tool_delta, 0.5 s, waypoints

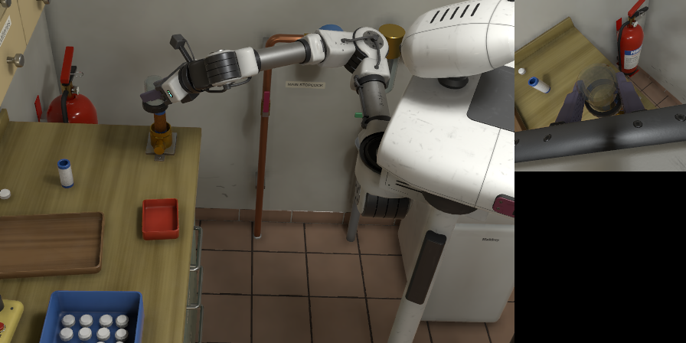R -196 959 1297, -72 58 39, 48 -1 88, 43. Base. Camera 1142, 3 68 73, 100 -4 0

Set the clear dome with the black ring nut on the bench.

R438411507515500489492 B500500500
